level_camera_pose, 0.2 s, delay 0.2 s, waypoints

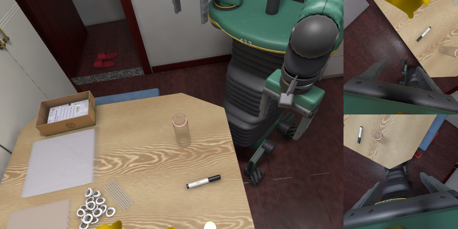R -5 457 770, 0 100 0, -72 0 70, 110. L 200 554 363, -2 100 -1, -68 -1 73, 87. Camera 920, -12 79 60, 99 15 0
R499614443500600500428500570110 L550638341498600499432499573087

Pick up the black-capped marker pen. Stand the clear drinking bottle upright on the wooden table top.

R493632426500600500428500570110 L538660341493600497438498578060
